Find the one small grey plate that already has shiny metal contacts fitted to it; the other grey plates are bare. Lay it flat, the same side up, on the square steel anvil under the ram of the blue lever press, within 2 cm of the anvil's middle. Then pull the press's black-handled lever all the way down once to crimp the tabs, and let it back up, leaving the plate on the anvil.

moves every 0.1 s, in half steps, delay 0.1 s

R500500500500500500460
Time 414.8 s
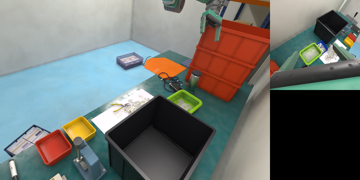C539 R607559444487569428409464482110e533503464

R494502495500500500460
R482502484498502499460
R464508468498504496460
R446512452498506496474
R427522438498510493500
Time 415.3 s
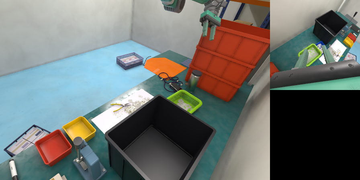C539 R603560440487568428408465484040e528504466

R412532430497510492500
R399546433497512492500
R397556441497512492500
R398568453497512492500
R400580465495512490500
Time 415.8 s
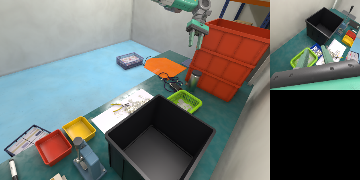C539 R581570425484568428405471493040e508514480

R405590480495510490500
R410598493495510490500
R415604505497512492500
R424606516497512492500
R431610527496512489500
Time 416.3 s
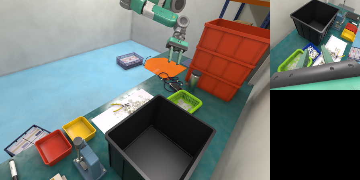C539 R558593422482567428403478504040e493529497

R434610535496512489500
R440612541497512492500
R446610546497510492500
R451612550497510492500
R452610554497512492500
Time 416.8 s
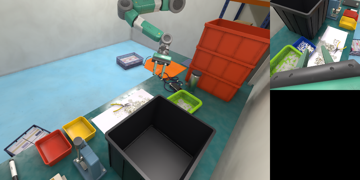C539 R543620431481566427402486513040e487547515

R455610557497512492500
R460610561495512490500
R463610563495512490500
R464610565497512492500
R468598560497510492500e530564590
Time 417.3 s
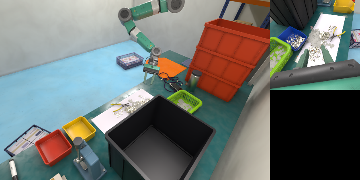C539 R533648445479565427403495524040e489564535

R472586556498508493500e556588632
R482566545498506493500e580596648
R489546530e589586626
R492522512498502499500e567556581
R496508505
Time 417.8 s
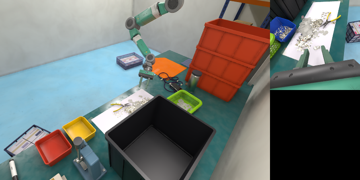C539 R528665456478564427404500529040e503584563

hold
hold
hold
R496512489500504500500
R492524479500510500500
R489538464500514500500
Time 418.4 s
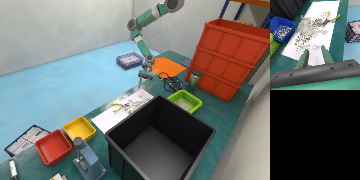C539 R527666456477564427405500530040e507588567

R489544461500516500500
R488542465500512500500
R493532478
R494524489e514516491
R498518496
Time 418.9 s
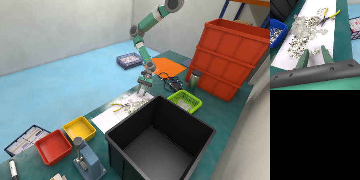C539 R525675448470564429408500539040e513597560

R500512500
hold
hold
R500504500501500498487
hold
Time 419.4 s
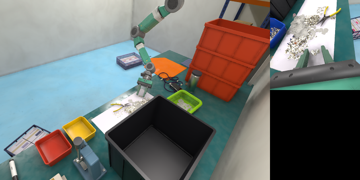C539 R525677447470564429408500539040e514598560

R500504500
hold
R500504500500500500494
hold
hold
R501488498
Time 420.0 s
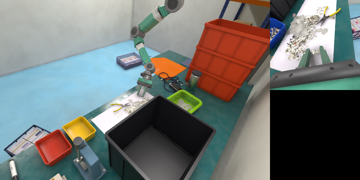C539 R525677447470564429408500539031e514598560

R504472498501496498500
R509450492500486500500
R513438488500476500500
R519438482500468500500e444440485
R521448479500464500500
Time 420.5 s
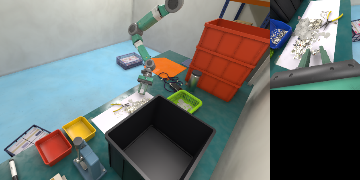C539 R526669446476564427405500532031e508592559

R527462478500462500500
R528472477500460500500
R530480475500460500500
R530488475500460500500
R531492477500462500500
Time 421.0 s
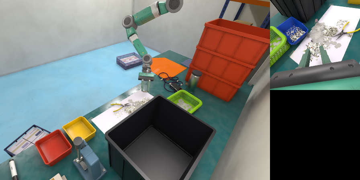C539 R532660441500564423400500500031e496578550

R530494475500462500500
R530498475501462498500
R530500475501462498500
R527500478500468500500
R523500486500474500500
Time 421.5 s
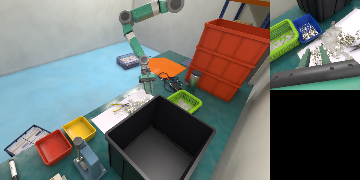C539 R540659435524565428405500468031e490568536

R512502492
R503500497500494500500
R500500500
hold
hold
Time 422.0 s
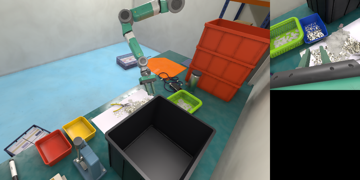C539 R543659433533564431410500457031e489565530

B502500500
B508500500
B516500500
B525499500
R498500499 B534499500
B542500500
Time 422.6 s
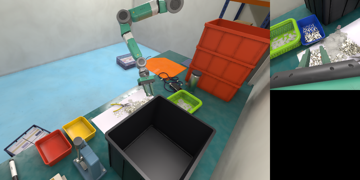C539 R539659429533564431410500457031e485565526

B550500501
B556499501
B561498500
B565498500
B569499500
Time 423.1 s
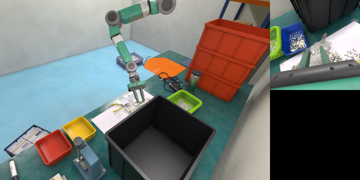C539 R521659410533564431410500457031e467566507

B572499501
B574499501
B575499501
B574498500
B573498500
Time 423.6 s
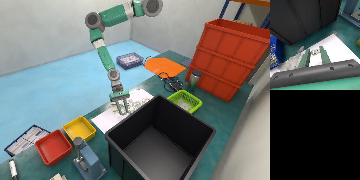C539 R496659383533564431410500457031e442566480

B570499500
B566499501
B561498501
B556499500
B549499500
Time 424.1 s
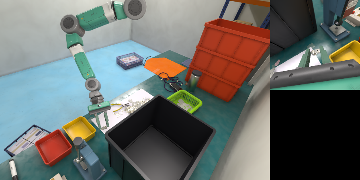C539 R471659358533564431410500457031e417565455

B542499500
B533499500
B525500500
B516500500
B508500500
